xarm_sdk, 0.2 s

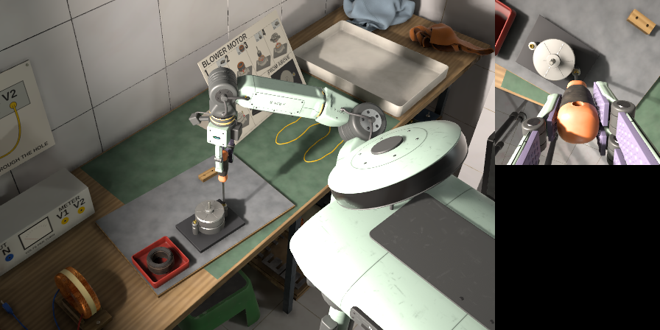R 628 11 1095, 5 1 -100, 52 -86 2, 31. Base. Camera -247 676 2148, 54 -47 -70, -65 -76 0
arm.set_servo_cartesian([628.4, 10.6, 1095.3, 179.0, -2.6, 31.2])
arm.set_gripper_position(220)
base.move(0.0, 0.0, 0.0)

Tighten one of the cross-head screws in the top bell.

arm.set_servo_cartesian([628.5, 10.4, 1092.3, 179.0, -2.6, -0.2])
arm.set_gripper_position(0)
